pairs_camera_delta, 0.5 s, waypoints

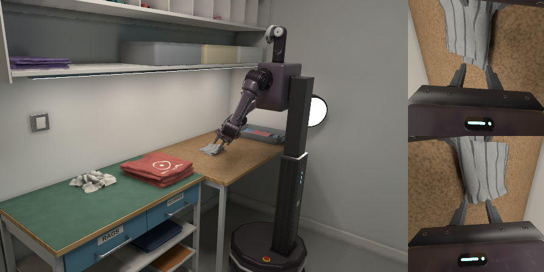R 162 38 2196, -46 71 53, -66 -67 33, 40. L 94 60 2107, -45 71 54, 66 67 -34, 40. Base. Camera 1517, 3 -96 -28

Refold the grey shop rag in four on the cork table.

R: position x=-19 y=-10 z=+13 rotation rx=-1.4 ry=+0.5 rz=-1.9 | L: position x=-18 y=-10 z=+15 rotation rx=-1.3 ry=+0.5 rz=-1.6 | base forward=+0 left=+0 turn_left=+0.0
